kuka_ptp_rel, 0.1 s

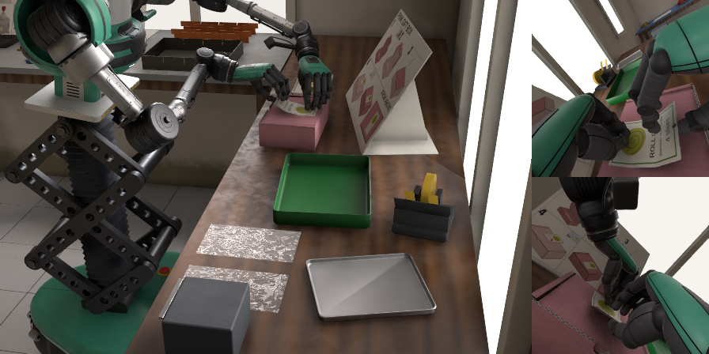R joints 43 -2 -80 97 139 91 -106, 455 153 858, 62 -3 -78, 78 4 62, 13, tips 16 31 124, 21 59 125, 3 60 126, -12 57 121, -28 60 109. L joints 71 60 -79 92 -49 41 117, 529 153 840, 4 -37 -93, -41 84 -35, 0, tips 15 -44 123, 21 -53 126, 4 -51 125, -12 -51 121, -27 -53 109. Torso joints 219. Base. Camera 740 -1482 1481, -18 87 -46, 98 19 -2

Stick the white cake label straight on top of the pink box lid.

R: PTP_REL {A1 0.98, A2 -0.15, A3 0.53, A4 0.97, A5 4.44, A6 1.82, A7 -0.51}
R: GRIP(19.0)
R: SET_thumb({thumb_x -0.8, thumb_y -1.2, thumb_z 1.0})
R: SET_little({little_x -0.3, little_y 1.1, little_z 0.0})
L: PTP_REL {A1 -0.08, A2 0.06, A3 -0.03, A4 0.10, A5 -0.01, A6 -0.10, A7 -0.03}
